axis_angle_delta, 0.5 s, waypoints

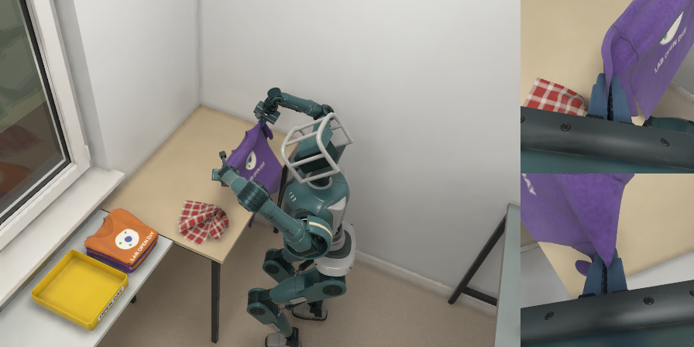R 301 -458 227, 26 -14 -95, 91 -29 29, 3. L 412 -118 203, 14 -68 -72, -99 -15 -6, 3. Base. Camera 192 1303 1649, 4 -71 -70, -99 -12 7

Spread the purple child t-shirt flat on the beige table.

right position: 0.0 0.0 0.0; gripper: 0.6
left position: 0.0 0.1 0.0; gripper: 0.5
base: 8.2 -2.7 0.0
